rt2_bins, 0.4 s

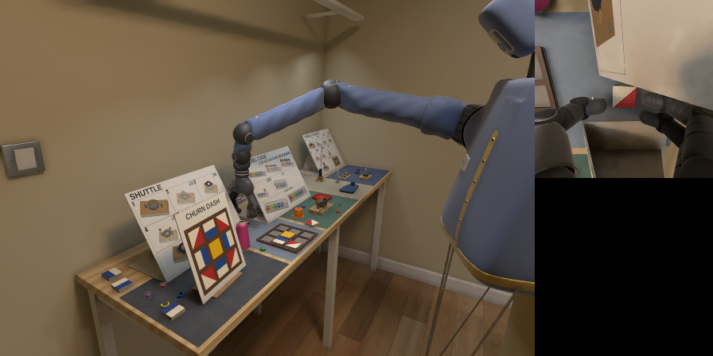R 900 -254 44, 1 0 -100, 92 -39 1, 50, tips 0 -37 160, 15 36 162, -15 35 161. Base. Camera 466 905 579, 26 -92 -29, -96 -27 0

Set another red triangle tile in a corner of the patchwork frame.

0 129 128 109 128 128 128 171 128 128 128 128 128 128 128 128 128 128 128 128
